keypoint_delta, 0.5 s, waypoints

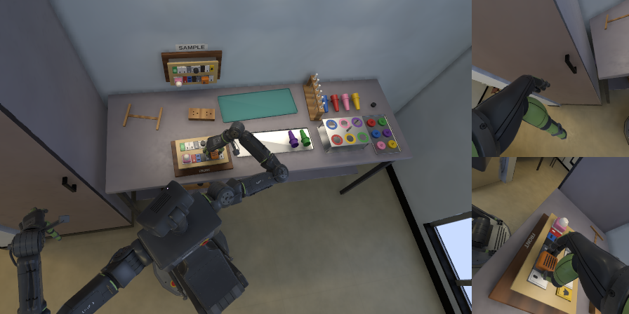R 30 1298 620, 2 100 0, -98 2 -19, 33, tips 13 20 124, 23 68 125, 4 69 124, -10 43 56, -22 42 51. L -550 1072 200, 0 100 0, 63 0 -78, 96, tips 15 12 123, 21 -106 124, 4 -106 125, -13 -107 122, -28 -104 102. Base. Camera 1377, 10 90 42, 99 -11 0

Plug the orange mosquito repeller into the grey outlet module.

R500487502509500501489500496t500494499i500506500m499506501r500500500l501499500 L501499502500501500500501500 B500500500
